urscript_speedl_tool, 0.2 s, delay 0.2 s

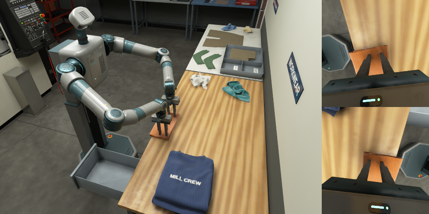R -4 1097 1045, 7 100 -2, -94 7 32, 35. L 64 1096 1242, 8 100 -4, 94 -9 -32, 35. Base. Camera 1941, -1 63 77, 100 2 0

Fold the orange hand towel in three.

speedl(in_tool([0.003, 0.016, -0.005, 0.00, 0.00, 0.00]), a=5) # right
rq_move(184) # right
speedl(in_tool([0.000, -0.017, -0.001, 0.00, 0.00, 0.00]), a=5) # left
rq_move(186) # left
set_base([0.000, 0.000, 0.00])
